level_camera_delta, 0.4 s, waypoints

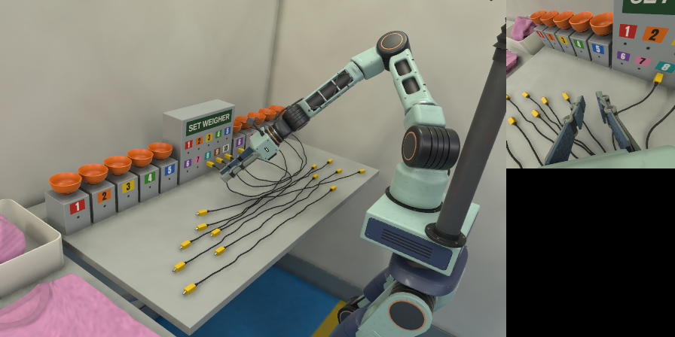R -17 597 1216, -70 71 -12, -15 1 99, 28. Camera 1518, 5 42 90, 99 -11 0

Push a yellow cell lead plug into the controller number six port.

R460524344500459501500
